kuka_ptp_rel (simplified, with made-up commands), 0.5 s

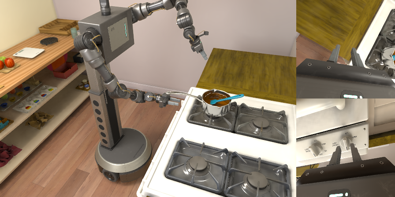R joints 22 -4 -88 51 70 -13 39, 560 7 947, 99 11 0, -11 99 1, 30. L joints 113 14 -120 89 -71 -10 9, 670 199 1236, 50 23 -84, 42 -91 0, 36. Torso joints 941. Base. Camera 1073 -1244 1988, -41 69 -60, 88 48 -5

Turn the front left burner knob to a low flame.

R: PTP_REL {A1 1.47, A2 -2.11, A3 2.32, A4 -5.51, A5 -3.10, A6 1.75, A7 2.94}
L: PTP_REL {A1 0.04, A2 -0.04, A3 0.02, A4 0.09, A5 -0.07, A6 -0.01, A7 0.12}
